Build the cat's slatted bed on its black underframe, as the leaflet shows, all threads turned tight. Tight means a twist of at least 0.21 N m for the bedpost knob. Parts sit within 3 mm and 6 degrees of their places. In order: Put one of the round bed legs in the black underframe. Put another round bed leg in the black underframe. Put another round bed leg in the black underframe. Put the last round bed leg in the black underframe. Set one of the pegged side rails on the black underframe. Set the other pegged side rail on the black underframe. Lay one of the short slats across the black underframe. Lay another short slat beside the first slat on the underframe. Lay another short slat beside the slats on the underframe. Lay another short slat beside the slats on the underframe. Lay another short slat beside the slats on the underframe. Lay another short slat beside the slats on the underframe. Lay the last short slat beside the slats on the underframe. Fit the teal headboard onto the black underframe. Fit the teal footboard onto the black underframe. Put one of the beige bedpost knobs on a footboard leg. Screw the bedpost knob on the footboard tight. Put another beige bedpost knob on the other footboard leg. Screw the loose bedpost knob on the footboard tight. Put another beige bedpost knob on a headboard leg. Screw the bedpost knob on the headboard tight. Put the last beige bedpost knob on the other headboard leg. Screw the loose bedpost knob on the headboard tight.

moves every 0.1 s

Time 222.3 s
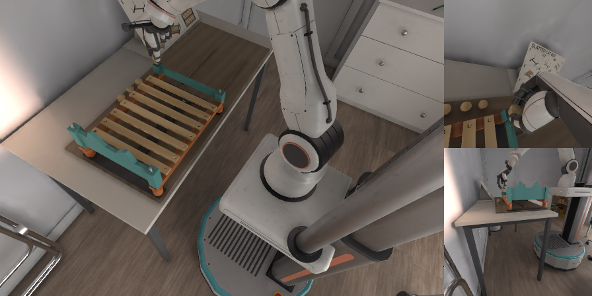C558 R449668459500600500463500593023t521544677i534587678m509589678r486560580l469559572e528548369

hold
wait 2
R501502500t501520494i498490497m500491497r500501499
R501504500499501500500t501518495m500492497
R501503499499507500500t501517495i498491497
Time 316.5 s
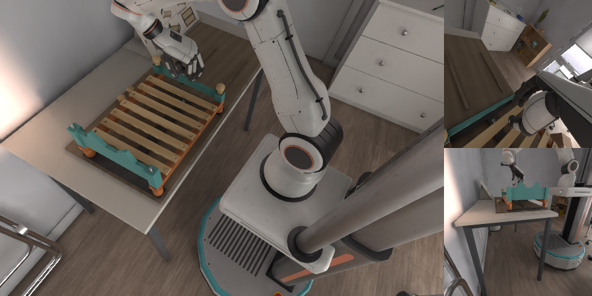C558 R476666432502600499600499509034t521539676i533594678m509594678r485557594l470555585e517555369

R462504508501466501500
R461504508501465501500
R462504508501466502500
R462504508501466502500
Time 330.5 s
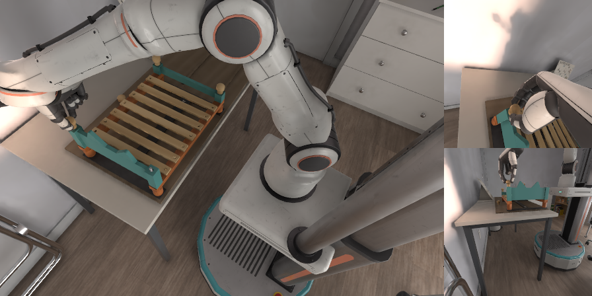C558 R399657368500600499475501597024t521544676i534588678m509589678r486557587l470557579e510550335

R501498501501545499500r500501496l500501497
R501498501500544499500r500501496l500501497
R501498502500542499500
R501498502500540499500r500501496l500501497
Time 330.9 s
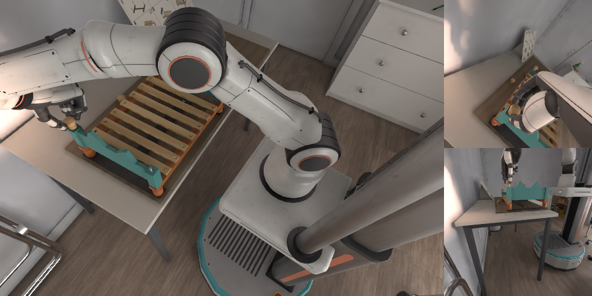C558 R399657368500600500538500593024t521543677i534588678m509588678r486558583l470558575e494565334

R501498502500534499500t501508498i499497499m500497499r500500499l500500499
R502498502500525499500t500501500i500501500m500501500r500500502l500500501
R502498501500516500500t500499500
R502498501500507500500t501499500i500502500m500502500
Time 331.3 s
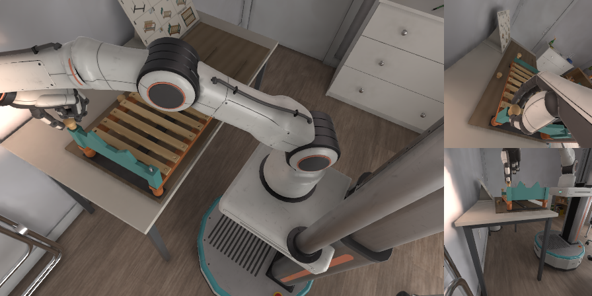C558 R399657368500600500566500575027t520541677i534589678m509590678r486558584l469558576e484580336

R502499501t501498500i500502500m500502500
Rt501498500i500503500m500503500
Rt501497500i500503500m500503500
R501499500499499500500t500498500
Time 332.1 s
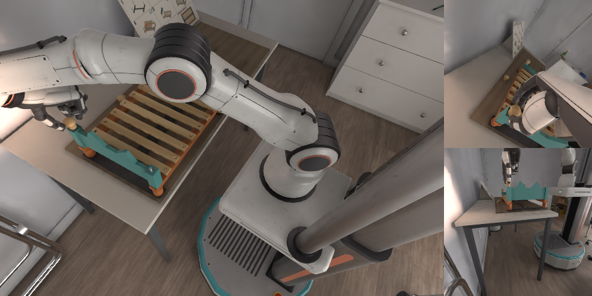C558 R399657368501600500542500591034t521539677i534594678m509594678r486558589l469556580e489572335

R502497499500461501500r500500503l501498504
R501498499500458501500r500500503l501500503
R501498499500457501500
R502498500501456501500t500502500i499499500m500499500r500499502l500501502
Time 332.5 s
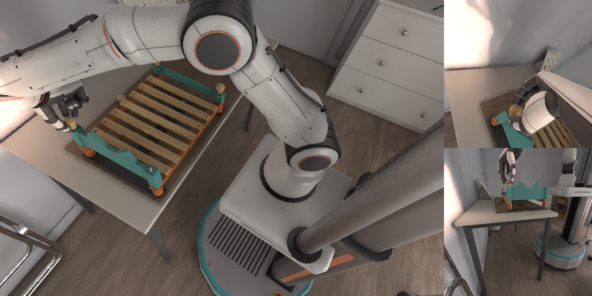C558 R399657368502600500480501598034t521539677i534594678m509594678r486558593l470555584e504556334

R503498500501454502500t500506500i499495500m500495500
R503498499500454502500
R502498499499460501500t500501500i500495500m500494500
R502497500500472502500t500502500i500499500m500499500
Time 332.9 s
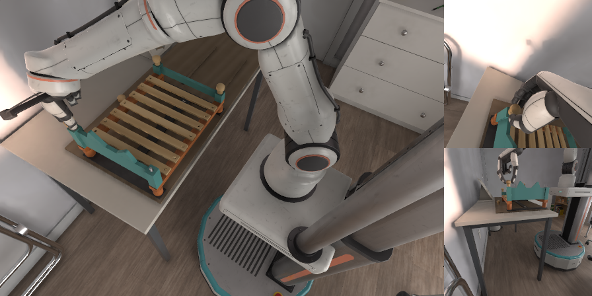C558 R399657368502600500427501568027t522542677i534589678m509589679r486557594l470555585e517546338

Rt500507498i500497499m500497498r500500499l500500499
R502498500499504501500t501513496i499496498m500495497r500500496l501500496
R501499500499521500500t501516496i499493498m500493497l501501496
R500498501500536500500t501514496r500500496l501501496
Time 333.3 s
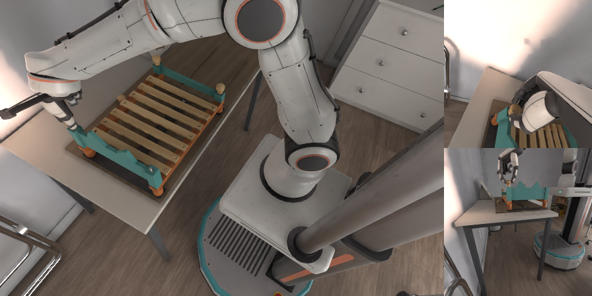C558 R399658367501600499437501578024t521544677i534589678m509589678r486557590l470556581e517546338

R500498501500544500500r500500496l501501496
R500498501501546500500r500500496
R501498501501546499500t502514496i499495498r499501496l500501497
R501498501500545499500r499501496l500501497
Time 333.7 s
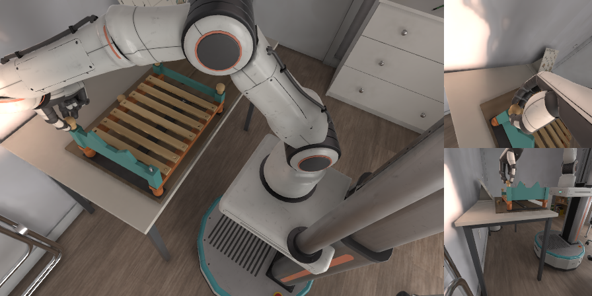C558 R399657368500600500500500600024t521543677i534588678m509589678r486557585l470557577e504555334

R501498502500542499500
R501497502500541499500r500501496l500501497
R501498502500537499500t502511497i499496499m499495498r500501498
R502498502499530499500t501504499i500499500m500498499r500500501l500500501
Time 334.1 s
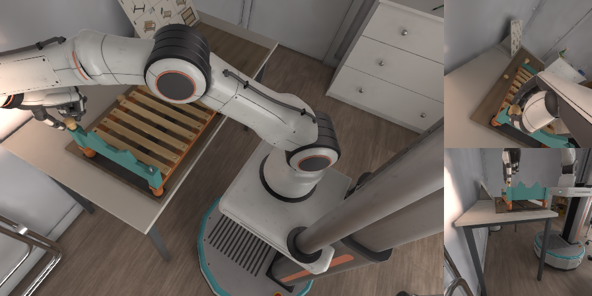C558 R399657368500600500555500584025t521543677i533588677m509589678r486558582l469559574e489573335

R502498501499519499500t500499500i500501500m500501500
R502498501500504500500t500499500i500502500m500502500
R502499501500488500500t500499500i500503500m500502500
R502498500500475500500t500498500i500503500m500503500
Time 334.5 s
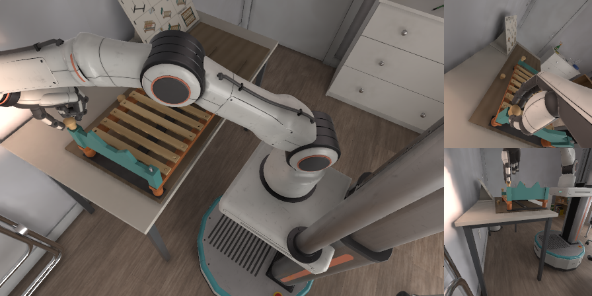C558 R399657368500600500553500585030t521540677i533590677m509591678r486558584l469558576e487576335

R501499499500466500500t500498500
R502498499500461500500
R502498499500457501500i500501500m500501500r500500502l501499502
R502498499500456501500m500501500r500501505l500499502
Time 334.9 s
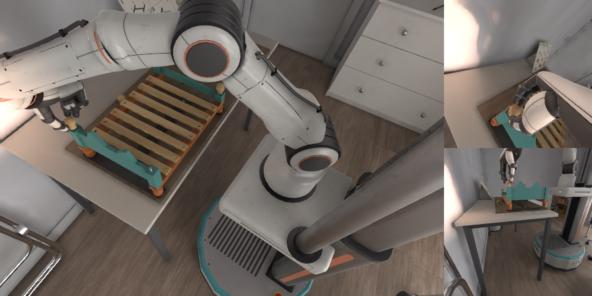C558 R399657368501600500497500600033t521539677i533592677m509593678r486558585l469558577e500559334

R502499499500456501500t501502500i500502501m500499500r500498507l501498509
R502499500500455501500t501506500i500497501m500495500r500499508
R502498500500454501500t501506500
R503498500500460502500t500502500i500494500m500495500
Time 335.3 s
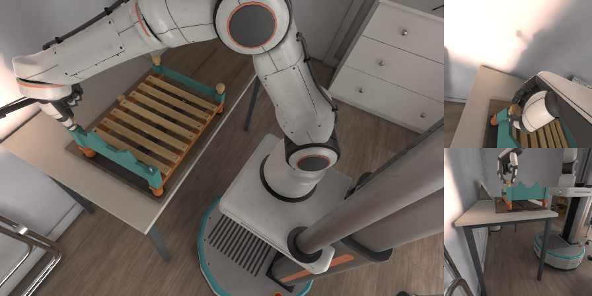C558 R399657368502600500435501576027t522542677i534590678m509590678r486557594l470556585e515547337

R502498500500471502500t500500499i500493500m500499500
R501498500t500503499i500498499m500499499
R501498500499505501500t500509498i499497498m500497498r500501498l500500498
R502498500499522501500t501514497i499496498m500494498r500500496l500500496
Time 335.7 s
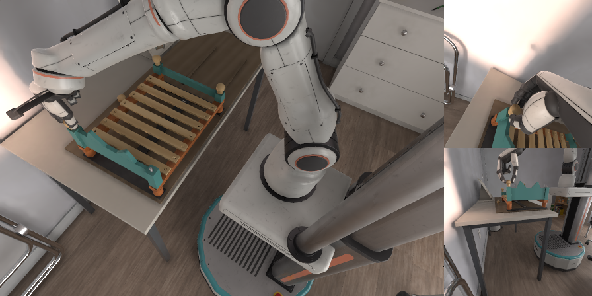C558 R399657368501600500428501569025t521543677i534588678m509589678r486557593l470556584e518545339

R501498500500536501500t501512497r500500496l501500496
R501498501500544500500t502513497i499494499m499493498r500500496l501501496
R501498501500546499500t502514496i499494498m499492497r500500496l501501496
R501498501500545499500i499494498r500500496
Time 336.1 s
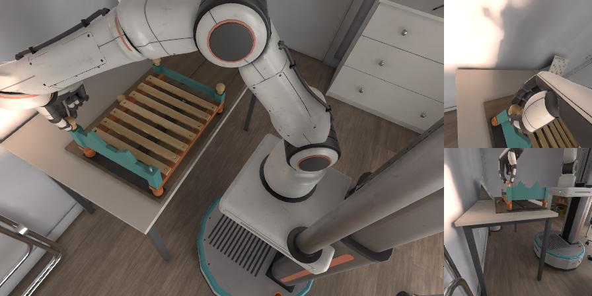C558 R399657368500600499484501599024t521543677i534587678m509588678r486557587l470557578e508552335

R501498501501544499500m500493497r500501496l500501497
R501498501500543499500r500501496l500501497
R501498502500540499500
R501498502499537499500t501511497i499496499m500495498r500500498l500500498
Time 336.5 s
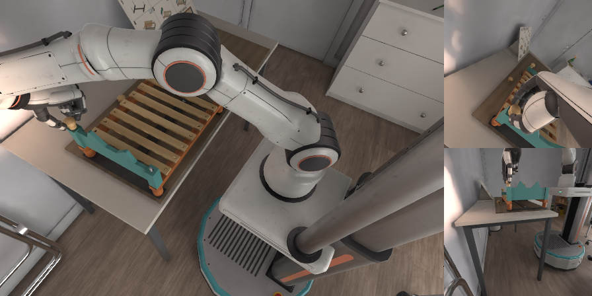C558 R399657368500600500544500590024t521543677i534587678m509588678r487558583l470558575e492567334

R501498502499530499500t500504499i500499499m500499499r500500501l500500501
R501498501499520499500t501500500i500501500m500501500r500500502
R502498501500503499500t501499500i500502500m500501500
R502498501500488500500t501498500i500502500m500501500
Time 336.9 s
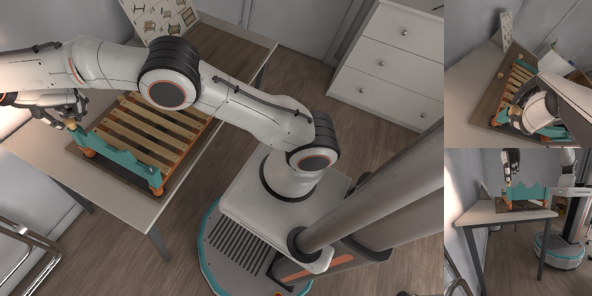C558 R399657368501600500560500580028t521541677i534589678m509590678r487557584l469558576e485579336

R502499500500475500500t500498500i500503500m500502500
R502499499500466500500t500497500i500504500m500504500
R502499499500461501500m500503500
R501498499500458501500t500499500i500502500m500502500r500500501l500499501
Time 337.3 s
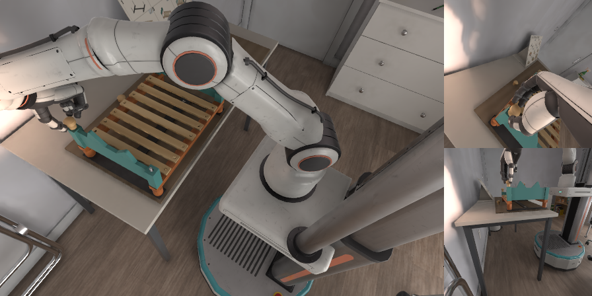C558 R399657368501600500513500599035t521538677i534593678m509593678r487557585l469558576e496563334

R502498499500457501500t500501500r500499503l501498504
R502498500500456501500t500502500m500499500r499500509l500499506
R502498500500455501500t500506500i500496500m500495500r499500508l501499507
R502498499500454502500t500506500
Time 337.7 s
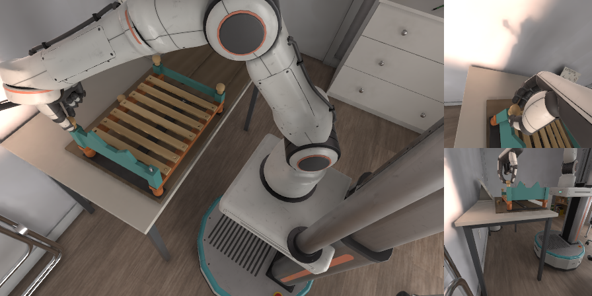C558 R399658368502600500448501586029t522541677i534591678m509591678r486557593l470556584e511550336

R502498499500460502500t500502500i500496500m500495500
R503498501500471502500t500499500i500496501m500499500
Ri500496500
R501498500499505501500t500504499i499500500m500498499
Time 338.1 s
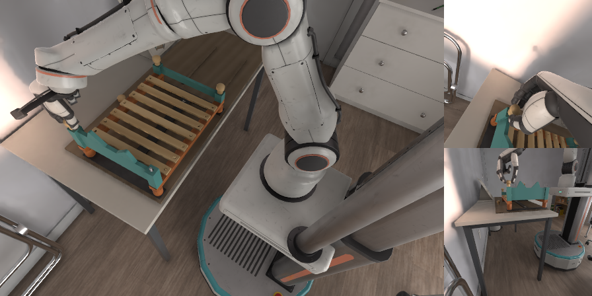C558 R399657368501600500423500564027t522541677i534588679m509589678r486557594l470556585e519545339

R501499500499522500500t500510497i499498498m500495498r500500497l500500498
R501499500500536500500t501513497i499496498m500494498r500500496l500500496
R501499501500544500500t501513497i499494498m500493497r500500496l501500496
R500498501501546500500t502514497m500492497r500500496l501501496
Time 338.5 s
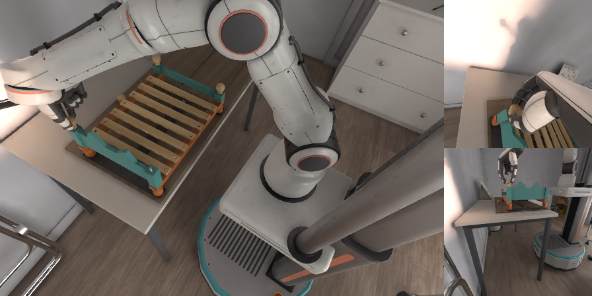C558 R399657368500600499467501594024t521543677i534588678m509589678r486557590l470556581e512549336

R500498501501546499500r500500496l501501496
R501498501500544499500r500501496
R501498501500543499500r500501496l500501497
R501498502500541499500r500501496l500501497
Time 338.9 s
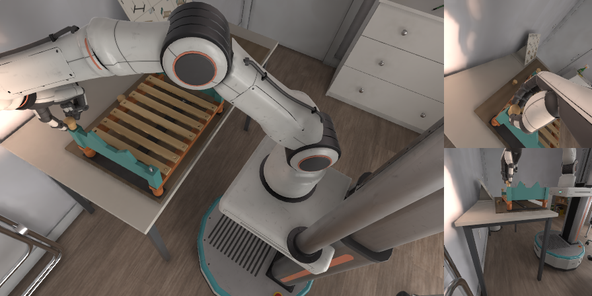C558 R399657368499600500531500595024t521543677i533588678m509588678r486558585l470558576e496563334

R501498502500537499500t501511497i499496499m499495498
R501498502500530499500t501504499i500499499m500498499r500500501l501499501
R501499501499521499500t500499500i500501500m500501500r500499503l500499502
R502499501499511500500t501499500i500502500
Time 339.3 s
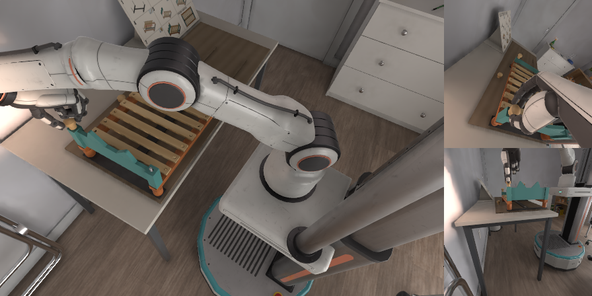C558 R399657368500600500565500576027t520542677i534588677m509590678r486557585l469557577e485579336

Rt501498500i500502500m500502500r500500501
Rt501498500i500503500m500502500
Rt500497500i500503500m500503500
hold
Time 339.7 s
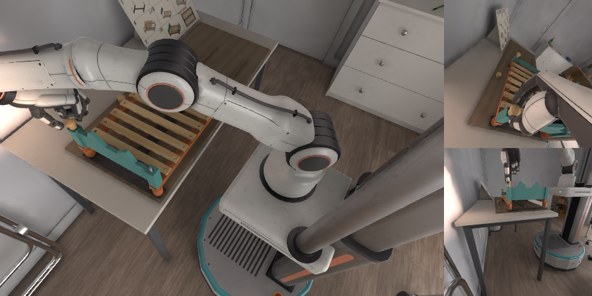C558 R399657368500600500566500575033t521538677i533592677m509593678r486557586l469557577e484581336

R501499500500495500500t500499500m500502500r500500503l501500502
R501498500500487500500i500501501r499501505l500500502
R502498500500477500500i500501501r499501505l500500502
R502498499500468500500r500500503l500500502
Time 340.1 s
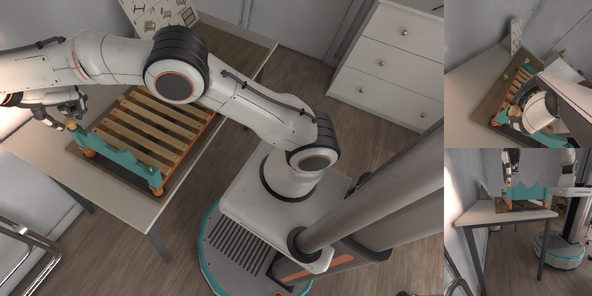C558 R399657368501600499545500589035t521538677i534593678m509594678r486558591l469557579e488574335

R502498499501463501500i500501500r500500503l500500502
R502498499501460501500t501501500l500500502
R502498499500456501500r500500502l500500502
R502498499500456501500l501500502
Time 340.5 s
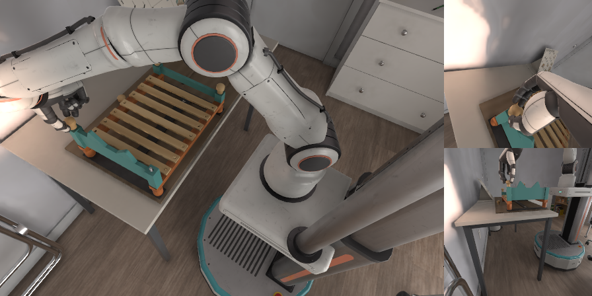C558 R399657368502600500484500599034t521539677i534594678m509594678r486557593l469557582e503556334

R502498499500456502500t500505500i500495500m500495500l501499503
R502499499500455502500t500506500i500494500m500494500
R502498500500457501500t500506500i500494500m500494500
R502498500500467501500t500500499i500494500m500499500
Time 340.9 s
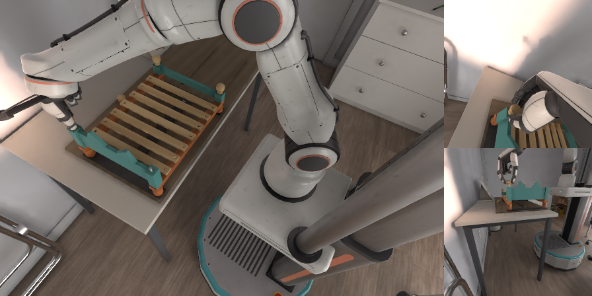C558 R399658368502600501429501570026t522542677i534589679m509589679r486557594l470556585e516546338

R502498501499481502500t499504498i500498499m500497498
R502498501499499502500t500510497i499496498m499495497r500500497l501500497
R502498500499516501500t501516496i499495497m499493497r500500496
R501498500500532500500t501514497i499494498r500500496l501501496
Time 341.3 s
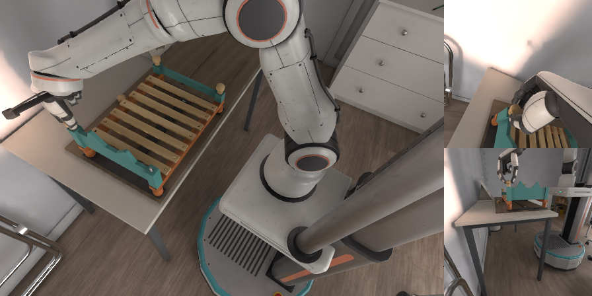C558 R399658368500600499433501575024t521544676i534588678m508589678r486557591l470556582e518545338

R500498501500543500500t501514497m500493498r500500496l501501496
R500497501501547500500i499493499r500500496
R501498501501546499500r500501496l500501497
R501498501500544499500t502515496r500501496l500501497
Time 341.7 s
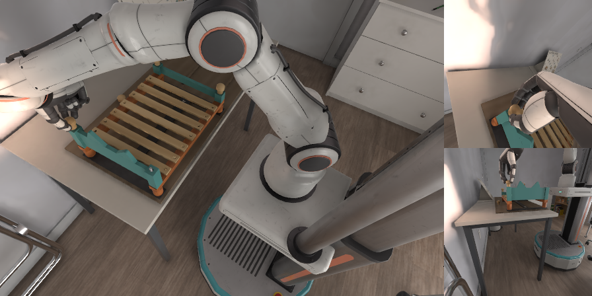C558 R399657368499600500495500600024t521543677i534587678m509588678r486558586l470557577e505554334

R501498501500544499500
R501498501500541499500r499501496l500501497
R501498501499538499500t502514496i499495498m500495497
R501498502499532499500t501506499i499498499m500497499r500500499l500500499
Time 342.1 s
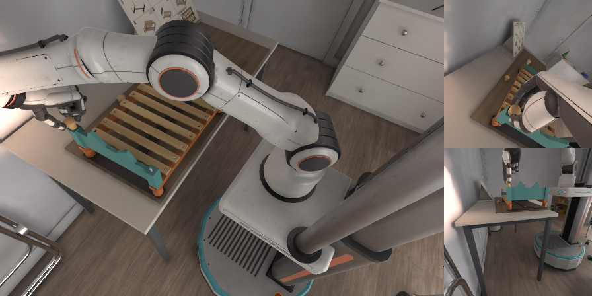C558 R399657368499600500553500585024t520543677i534587678m509588678r486558582l469559574e490571334

R501498502499524499500t500499500i500501500m500499500r501499502l500499502
R502498501500508499500m500501500
R502499500500492499500t501498500i500502501m500501500
R502499500500478500500t501498500i500503500m500502500
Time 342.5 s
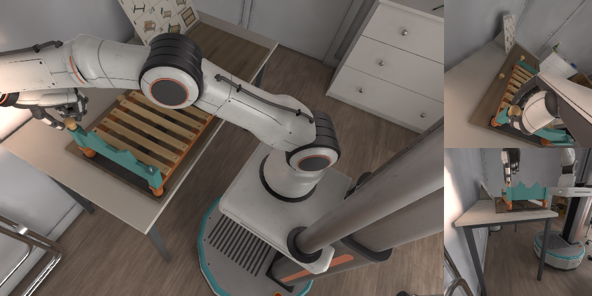C558 R399657368501600500555499583028t521540677i534589679m509590678r487557584l469558576e486577335

R501499500499469500500t500497500i500504500m500504500
R501499499500463501500t500497500i500505500m500504500r499499503l501499503
R502498499500458501500t500499500i500504500l501498504
R502498498500456501500t500501500l501498504
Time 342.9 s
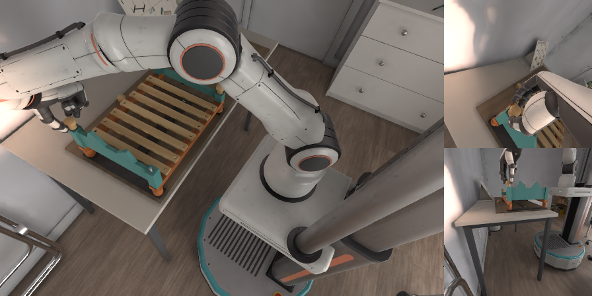C558 R399657368501600500501500600036t521537677i534594678m509594678r486556587l470556579e499560334

R502498499500457501500r500500503l501498504
R502499499500456501500t501507500i500494500m500494500r500501507l500500505
R502498500500454502500t500507500
R503498500500457502500t500507500i500494500m500494500
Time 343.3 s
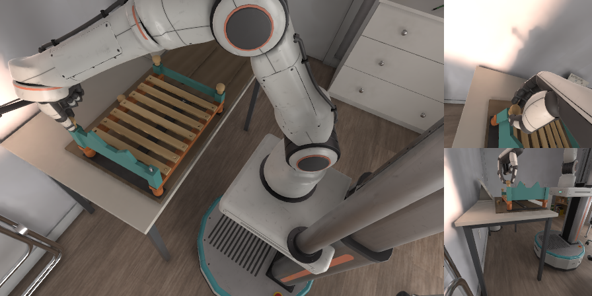C558 R399658368501600500438501579026t521542678i534589678m509589679r486557593l470556584e514548337

R503498500500467502500t500501499i500494499m500499499
R501498500500482502500t500504499i499498500m500498499
R501498501499499501500t500509498i499496499m500495498r500500498l501500498
R501498500499516500500t501515496i499495498m500493497r500500496l501500496
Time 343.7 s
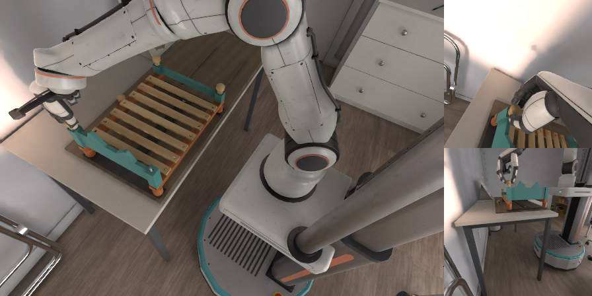C558 R399658368501600500426501567025t521543677i534588679m509589678r486557593l470556584e519545339

R501498500500532500500t501517495i499493497m500492497r500500496
R501498501500543500500r500500496l501501496
R500498501500546500500r500500496l501501496
R501497501501545500500r500500496
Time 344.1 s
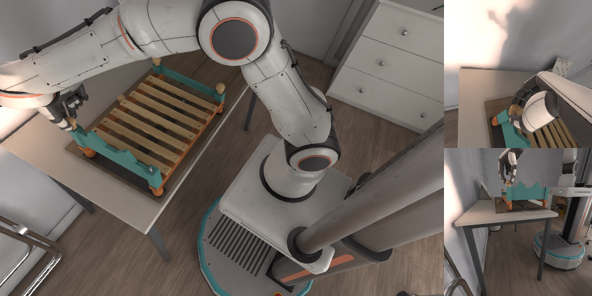C558 R399658368500600499478501598024t521543677i534587678m509588678r486557587l470557578e509551335

R501497501501544499500t502516496r500501496l500501497
R501498501500544499500r500501496l500501497
R501498502499542499500
R501498502499539499500t502515497i499495499r500501497l500501498
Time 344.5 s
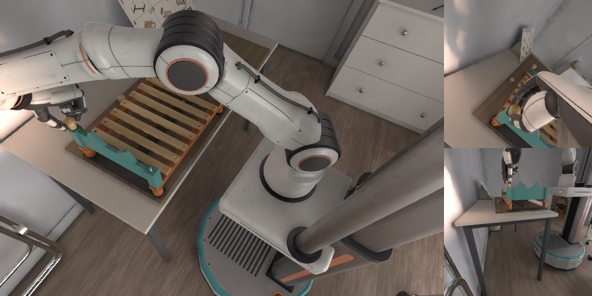C558 R399658368500600500541500591024t521543677i534587678m509588678r486558583l470558575e493566334

R501498502500532499500t501507499i499498500m500497499r500500499l500500499
R501498502500523499500t500500499i500501500m500501500r500500502l500500501
R502498501499509500500t500499500
R502498501499493500500t501499500i500502500m500502500
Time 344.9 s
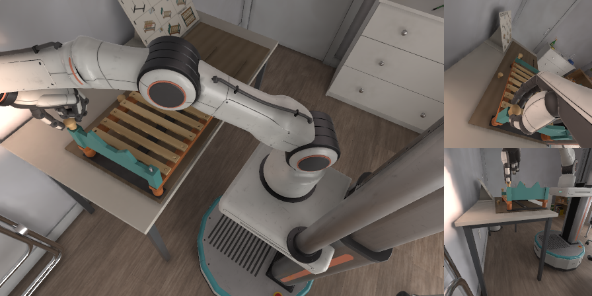C558 R399657368500600500562500578027t520541677i534588678m509590678r486558584l469558576e485579336

R502498500500478500500t501498500i500503500m500502500
R501499499500468500500t500497500i500504500m500504500
R502499499500462500500t500497499i500504500r500499503l500499502
R502498500500459501500t500499499r500499506l500500504
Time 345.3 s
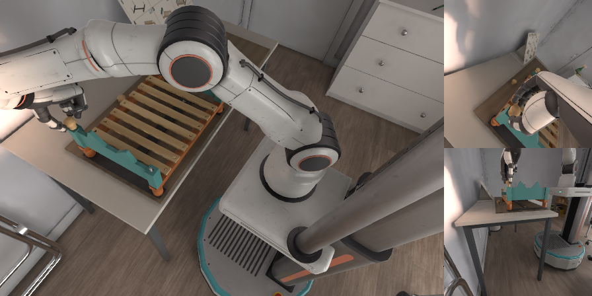C558 R399658368501600500517500598035t521537677i534593678m509594678r487557586l469557577e495565334

R502498499500456501500r499499506l500500504
R502498499501456501500t500501500i500501500r499501505l500500504
R502499499500455501500t500505500i500496500m500494499r500500504l501498505
R502498499500454502500r500500503
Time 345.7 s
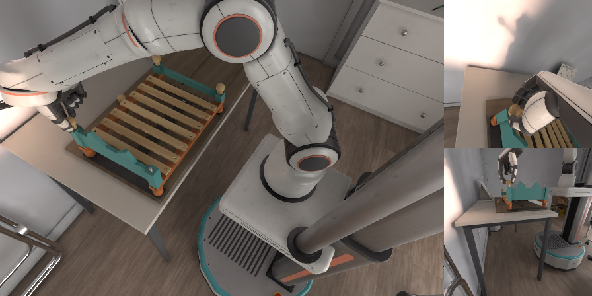C558 R399658368502600500453501588030t521540677i534592678m509591678r486557593l470556583e510550335

R502498500500457502500t500505500i500495500m500494500
R502498500500467502500t500499500i500495500m500501500
R501498501500481502500i500495500
R502498501499499501500t500504499i499499500m500497499
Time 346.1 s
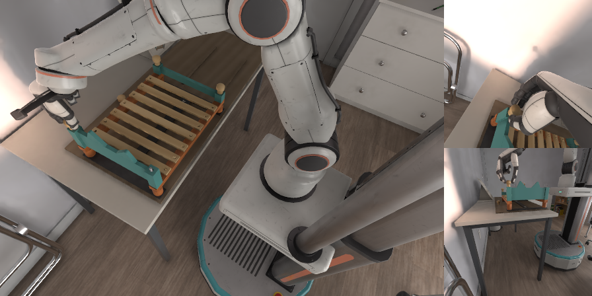C558 R399658368501600501422500562028t521540677i534587678m509590678r486557594l470556584e519545339

R502498500499517501500t501511498i499499499m499494499r500501497l500500498
R501499500500533500500t501514497i498495498m499492498r500500496l501500496
R501499501500542500500t501513496i499493497r500500496l501501496
R500499501500545500500t501513497i499493498r500500496l501501496
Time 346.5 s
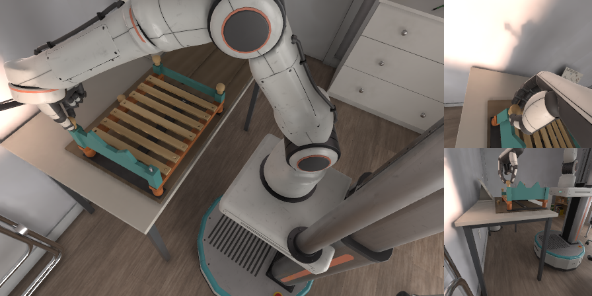C558 R399658368499600499462501593024t521543676i534587678m509588678r486557590l470556580e513549336

R501498501500546499500m500492497r500500496l501501497
R501498501500544499500r500501496l500501497
R501499501500543499500t502514496m500493497r500501496l500501497
R501499501500542498500
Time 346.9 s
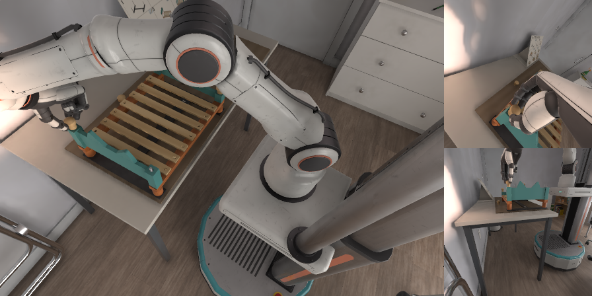C558 R399657368499600500527500596024t521542677i534587678m509588678r486558585l470558576e497562334

R501499501500538498500t502513497i499495499r500501497l500501498
R501499501500532499500t501506499i500498499m500497499r500500499l500500499
R501499501500524500500t500499500i500500499m500501500r500500502l500500501
R501499501499514500500t500499500i500501500
